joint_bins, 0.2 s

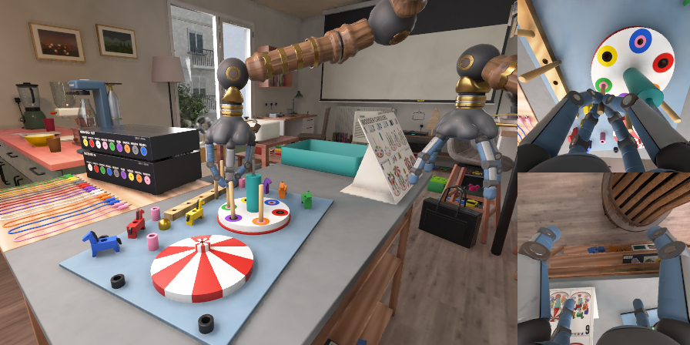R joints 51 -19 -75 118 -20 -111 -75, 408 12 130, 0 0 -100, 0 100 0, 195, tips 0 -110 179, 109 0 179, 0 109 179, -109 0 179. L joints -12 65 111 99 -61 -71 -1, 469 610 110, -3 6 -100, 8 -99 -7, 4, tips 0 9 179, 14 0 179, -1 -15 180, -10 -1 178. Torso joints 547. Base. Camera -259 548 346, 96 -3 -28, -3 -100 0

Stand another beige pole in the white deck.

127 128 129 128 128 128 128 255 128 128 128 128 128 128 128 128 128 128 128 128 128 128 128 128 128 128 128 0 128 128 128 128 128 128 128 128 128 128 128 128 128 128 128 128
